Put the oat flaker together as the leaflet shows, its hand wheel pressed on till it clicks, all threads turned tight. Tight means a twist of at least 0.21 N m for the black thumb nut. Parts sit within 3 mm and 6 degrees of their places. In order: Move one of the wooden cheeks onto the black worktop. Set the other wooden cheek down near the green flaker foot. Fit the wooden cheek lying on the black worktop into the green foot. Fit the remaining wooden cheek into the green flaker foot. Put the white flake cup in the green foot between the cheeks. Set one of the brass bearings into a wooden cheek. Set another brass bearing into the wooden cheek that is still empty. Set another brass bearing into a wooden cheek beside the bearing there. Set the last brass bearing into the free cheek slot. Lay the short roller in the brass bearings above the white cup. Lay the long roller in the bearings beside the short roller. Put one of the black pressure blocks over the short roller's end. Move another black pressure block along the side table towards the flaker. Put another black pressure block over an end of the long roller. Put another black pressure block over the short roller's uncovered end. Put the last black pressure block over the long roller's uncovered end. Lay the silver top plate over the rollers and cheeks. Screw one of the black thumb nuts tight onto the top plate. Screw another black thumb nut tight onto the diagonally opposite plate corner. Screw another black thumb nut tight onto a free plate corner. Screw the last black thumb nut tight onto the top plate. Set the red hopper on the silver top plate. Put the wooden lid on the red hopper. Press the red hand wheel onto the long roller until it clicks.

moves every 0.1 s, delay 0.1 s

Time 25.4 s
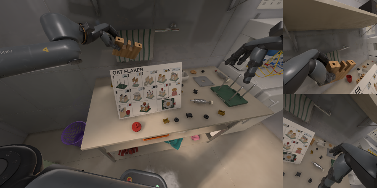C547 R593553328500600500515500599096t517487622i529606623m506607625r482607621e625524222 L475544369558575532491545411016t517470623i525438625m506439624r486457556e384530265

hold
hold
hold
hold
L499499499
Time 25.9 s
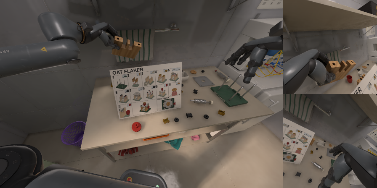C547 R593553328500600500515500599096t517487622i529606623m506607625r482607621e625524222 L475544369558575532491545411016t517470623i525438625m506439624r486457556e384530265

hold
L502500500
L509500501499501499500
L517500501498502498500
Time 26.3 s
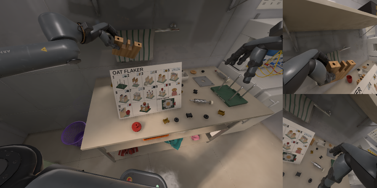C547 R593553328500600500515500599096t517487622i529606623m506607625r482607621e625524222 L477544369559575531491545411016t517470623i525438625m506439624r486457556e384531267

L525500501497503497500
L534500501495504496500e509507528
L543500500494504495500e514504533
L553500497493505494500e519505538
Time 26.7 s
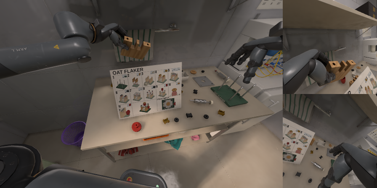C547 R593553328500600500515500599096t517487622i529606623m506607625r482607621e626525222 L491544369564573523488539409016t517470623i525438625m506439624r486457556e388534278

L561501493492506493500e524507541
L567501488490507493500e530504542
L573501481489508493500e536503542
L577501475489508493500e542503541
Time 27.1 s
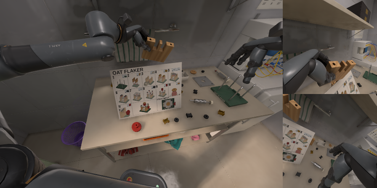C547 R593553328500600500515500599096t517487622i529606623m506607625r482607621e625525222 L520545364573568505481527405016t517470623i525438625m506439624r486457556e401535296

L578503469489508493500e545502537
L575503464489507493500e547502532
L570505460489507494500e547503527
L565506457490507494500e546504522
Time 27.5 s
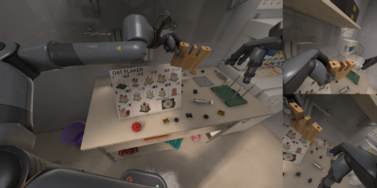C547 R593553328500600500515500599096t517487622i529606623m506607625r482607621e625525222 L553547349578561485472512405016t517470623i525438625m506439624r486457556e420536311

L557506457491506495500e543505517
L549507459492506496500e540507513
L540507463493505496500e533507509
L530506469494504497500e526504505
